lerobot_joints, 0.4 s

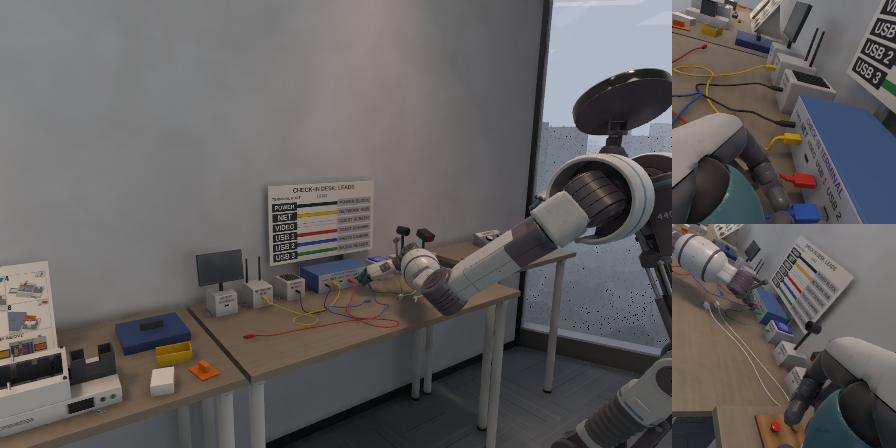R joints 61 95 -42 107 127 -49 -54, 593 -492 1087, 16 11 -98, 60 78 18, 9, tips 24 37 133, 26 80 135, 8 54 93. L joints 66 24 -49 76 -11 -87 148, 928 274 838, 75 5 -66, 10 -99 4, 0, tips 25 -45 133, 28 -65 136, 9 -56 79. Torso joints 481. Base. Camera -479 1378 1425, 81 -55 -18, -56 -83 0
{"right_j1.pos": 61.4, "right_j2.pos": 94.9, "right_j3.pos": -41.9, "right_j4.pos": 107.1, "right_j5.pos": 126.8, "right_j6.pos": -49.4, "right_j7.pos": -53.8, "right_grip.pos": 8, "right_thumb_x.pos": 24.3, "right_thumb_y.pos": 37.3, "right_thumb_z.pos": 132.8, "right_index_x.pos": 26.0, "right_index_y.pos": 79.8, "right_index_z.pos": 135.1, "right_middle_x.pos": 8.5, "right_middle_y.pos": 54.4, "right_middle_z.pos": 93.0, "left_j1.pos": 65.8, "left_j2.pos": 23.7, "left_j3.pos": -48.9, "left_j4.pos": 75.9, "left_j5.pos": -11.0, "left_j6.pos": -87.4, "left_j7.pos": 148.2, "left_grip.pos": 0, "left_thumb_x.pos": 24.9, "left_thumb_y.pos": -45.0, "left_thumb_z.pos": 133.4, "left_index_x.pos": 28.2, "left_index_y.pos": -65.4, "left_index_z.pos": 135.7, "left_middle_x.pos": 8.6, "left_middle_y.pos": -55.6, "left_middle_z.pos": 78.8, "t1.pos": 480.7, "forward.pos": 0.0, "left.pos": 0.0, "turn_left.pos": 0.0}

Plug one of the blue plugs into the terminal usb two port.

{"right_j1.pos": 61.4, "right_j2.pos": 94.8, "right_j3.pos": -41.9, "right_j4.pos": 107.0, "right_j5.pos": 126.8, "right_j6.pos": -49.5, "right_j7.pos": -53.8, "right_grip.pos": 8, "right_thumb_x.pos": 24.3, "right_thumb_y.pos": 37.0, "right_thumb_z.pos": 133.2, "right_index_x.pos": 26.3, "right_index_y.pos": 79.8, "right_index_z.pos": 134.7, "right_middle_x.pos": 8.5, "right_middle_y.pos": 54.5, "right_middle_z.pos": 93.1, "left_j1.pos": 65.9, "left_j2.pos": 23.4, "left_j3.pos": -48.8, "left_j4.pos": 75.2, "left_j5.pos": -11.2, "left_j6.pos": -86.9, "left_j7.pos": 148.3, "left_grip.pos": 0, "left_thumb_x.pos": 25.1, "left_thumb_y.pos": -50.3, "left_thumb_z.pos": 130.9, "left_index_x.pos": 29.0, "left_index_y.pos": -60.4, "left_index_z.pos": 132.9, "left_middle_x.pos": 8.6, "left_middle_y.pos": -55.8, "left_middle_z.pos": 78.9, "t1.pos": 480.7, "forward.pos": -0.1, "left.pos": 0.0, "turn_left.pos": 0.0}
